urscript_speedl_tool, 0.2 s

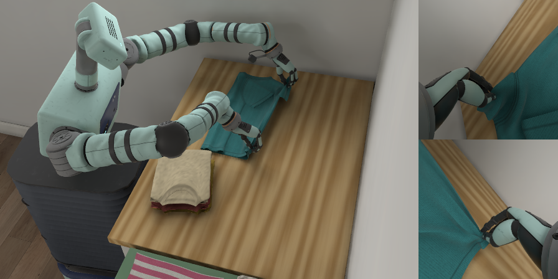R 56 1162 1075, 6 100 -2, 96 -7 -29, 0, tips 10 37 102, 19 44 105, 1 46 104. L 197 1135 1349, 6 100 -3, -83 7 55, 0, tips 13 -35 103, 17 -48 105, 3 -46 104. Base. Camera 1211, -5 72 69, 100 7 0

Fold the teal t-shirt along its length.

speedl(in_tool([0.000, -0.027, -0.033, -0.13, -0.01, -0.05]), a=5) # right
rq_move(255) # right
set_thumb([0.000, 0.005, -0.001]) # right
set_index([0.000, 0.000, 0.000]) # right
set_middle([0.000, 0.000, 0.000]) # right
speedl(in_tool([0.010, 0.049, -0.049, 0.10, -0.03, -0.48]), a=5) # left
rq_move(255) # left
set_thumb([0.000, 0.000, 0.000]) # left
set_index([0.000, 0.000, 0.000]) # left
set_middle([0.000, 0.000, 0.000]) # left
set_base([0.000, 0.000, 0.00])
